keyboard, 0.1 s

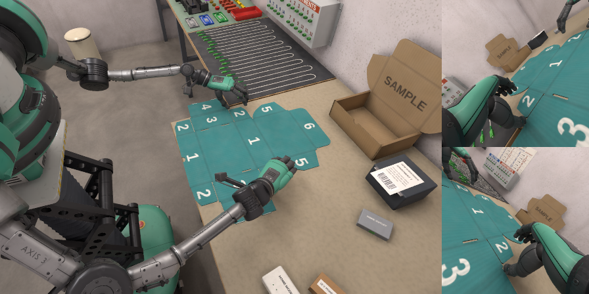R 141 660 437, 28 89 36, 53 -46 71, 66, tips 15 8 125, 21 89 126, 4 89 125, -12 90 122, -27 92 108. L 32 661 777, 45 89 -9, -86 46 22, 64, tips 13 -10 125, 21 -89 126, 4 -89 125, -12 -90 122, -28 -92 108. Base. Camera 693, -3 76 65, 100 4 0

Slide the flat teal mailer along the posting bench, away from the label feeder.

R> a13 s7 z7 L> a13 s7 z12 thumb 0 2 -1
